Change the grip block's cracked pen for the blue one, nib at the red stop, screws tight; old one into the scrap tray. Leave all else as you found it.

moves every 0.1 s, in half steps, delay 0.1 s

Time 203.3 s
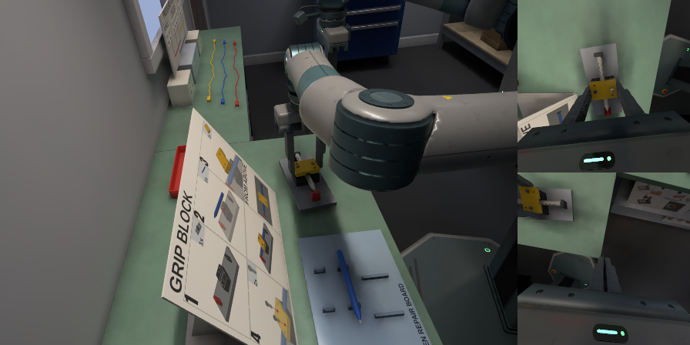C540 R540615473500600500491500600003e583559545 L516638415500600500598500519059e528560331

L502496498
L502496500
hold
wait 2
L511486486
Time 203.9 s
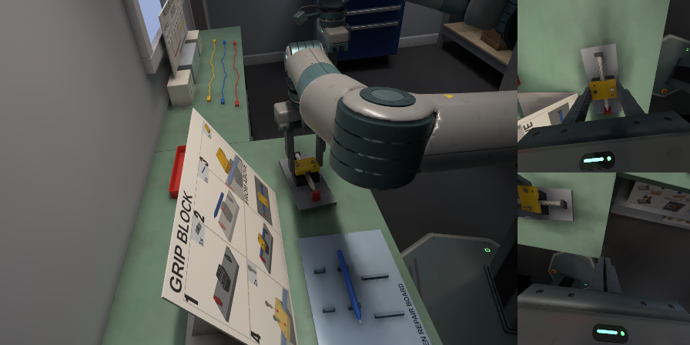C540 R540615473500600500491500600003e583559545 L516637415500600500598500519059e528559331

L519476469
L537476439
L551486415
L562496399
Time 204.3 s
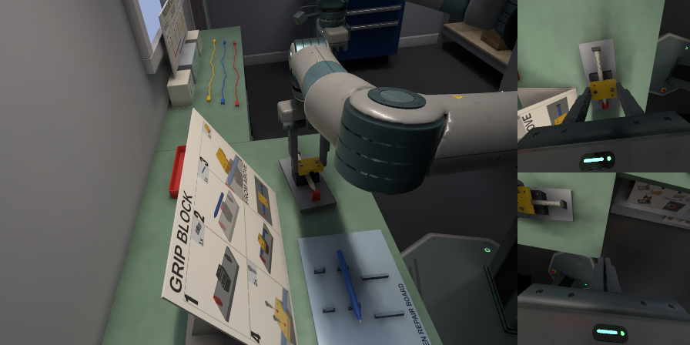C540 R540615473500600500491500600003e583559545 L519634411500600500598500519059e530558326

L565500393
L562506397e543504404
L556514408
L542530432
